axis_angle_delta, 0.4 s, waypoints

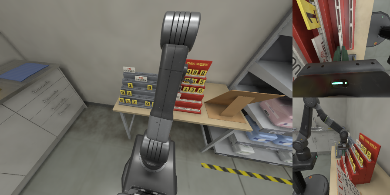R 515 -110 138, 0 0 -100, -100 -1 0, 4. Base. Camera -90 14 702, 67 12 -73, 18 -98 0

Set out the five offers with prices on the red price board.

position: 0.1 0.1 -0.3; gripper: 0.0
base: 0.0 0.0 0.0
